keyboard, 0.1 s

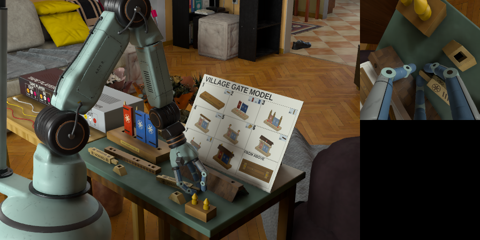R 48 794 1366, 41 87 -27, -73 48 48, 20, tips 0 -18 147, 16 9 146, -15 9 146. Base. Camera 812, 0 38 92, 100 1 0

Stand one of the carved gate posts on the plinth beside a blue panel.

> x1 thumb 0 3 1 index -2 -1 0 middle 2 -1 0
